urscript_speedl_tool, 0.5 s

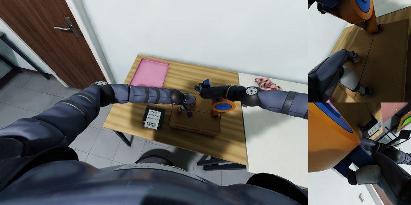R 240 481 394, -24 17 95, -73 61 -30, 0, tips 70 35 80, 19 34 73, 6 49 73, -10 51 68, -13 29 74. L 197 668 347, 3 100 1, -86 3 -51, 96, tips 17 9 123, 21 -106 124, 4 -107 125, -13 -107 121, -28 -104 102. Base. Head 7 60. Camera 758, 0 87 50, 100 0 0

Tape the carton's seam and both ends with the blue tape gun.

speedl(in_tool([-0.002, 0.004, 0.001, 0.01, 0.00, -0.01]), a=5) # right
rq_move(255) # right
set_thumb([0.002, 0.001, -0.003]) # right
set_index([0.000, 0.000, 0.000]) # right
set_middle([0.000, 0.000, 0.000]) # right
set_ring([0.000, 0.000, 0.000]) # right
set_little([0.000, 0.000, 0.000]) # right
speedl(in_tool([0.000, 0.000, 0.000, 0.00, 0.00, 0.00]), a=5) # left
rq_move(0) # left
set_thumb([0.000, 0.000, 0.000]) # left
set_index([0.000, 0.000, 0.000]) # left
set_middle([0.000, 0.000, 0.000]) # left
set_ring([0.000, 0.000, 0.000]) # left
set_little([0.000, 0.000, 0.000]) # left
set_base([0.000, 0.000, 0.000])
set_head([0.00, 0.00])
